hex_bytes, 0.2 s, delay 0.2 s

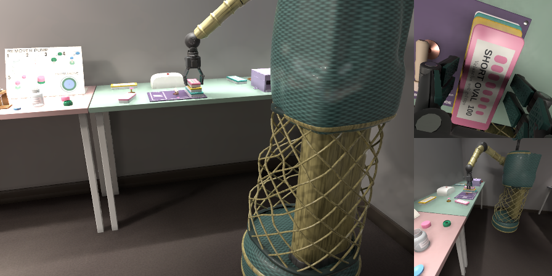R -82 362 1840, 0 100 0, 97 0 23, 80. Base. Camera 1233, 0 36 93, 100 1 0

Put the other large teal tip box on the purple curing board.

86A87E7038008008004A2800800800
